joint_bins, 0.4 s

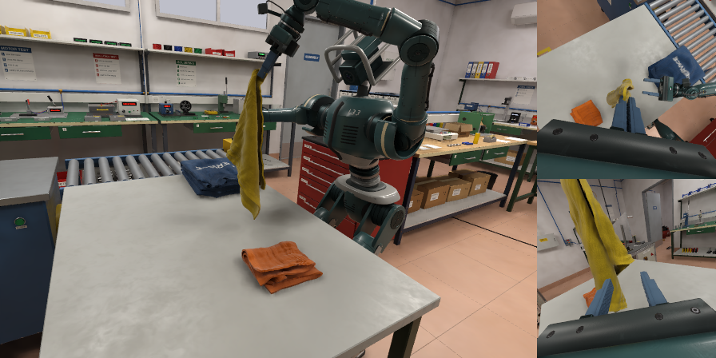R joints 78 59 -94 123 -34 -17 -68, 501 -70 1029, 66 75 -4, 75 -66 1, 48. L joints 150 21 -122 72 -35 74 -4, 505 68 1283, 35 -35 -87, -72 -70 0, 3. Torso joints 351. Base. Camera 931 826 1274, -49 -81 -33, -86 50 6

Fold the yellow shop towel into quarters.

133 125 120 135 139 107 118 112 129 128 131 131 121 128 144 0 128 128 128 128
